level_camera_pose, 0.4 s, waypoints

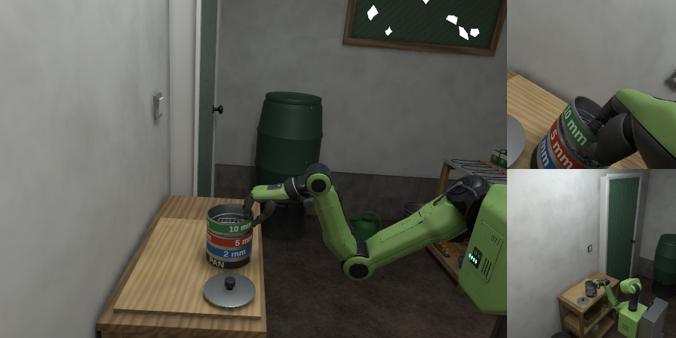R 30 469 881, -33 94 10, -93 -34 17, 0, tips 15 40 125, 22 56 125, 3 53 127, -13 59 121. Base. Camera 622, 2 34 94, 100 -7 0
R508617470467594510407466517000t500500500i500500500m500500500r500500500 B500500500

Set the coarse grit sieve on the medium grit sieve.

R508620471464592511409462516000t500518493i499489495m501492496r500499500
